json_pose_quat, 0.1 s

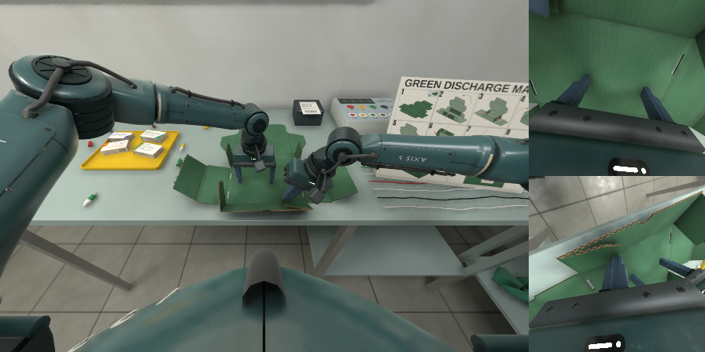R 423 -63 38, 10 44 -89, 2 89 45, 0. L 509 27 15, 1 0 -100, 3 100 0, 90. Base. Head 0 46. Camera 108 0 442, 70 0 -72, 0 -100 0
{"right": {"position": [0.423, -0.063, 0.038], "rotation": [0.047, 0.023, 0.972, 0.229], "gripper": 0.000}, "left": {"position": [0.509, 0.027, 0.015], "rotation": [0.003, 0.015, 1.000, 0.000], "gripper": 0.090}, "base": [0.000, 0.000, 0.000], "head": [-0.001, 0.801]}

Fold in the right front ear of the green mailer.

{"right": {"position": [0.422, -0.065, 0.059], "rotation": [0.042, 0.024, 0.972, 0.229], "gripper": 0.040}, "left": {"position": [0.509, 0.028, 0.004], "rotation": [0.001, 0.019, 1.000, -0.004]}}
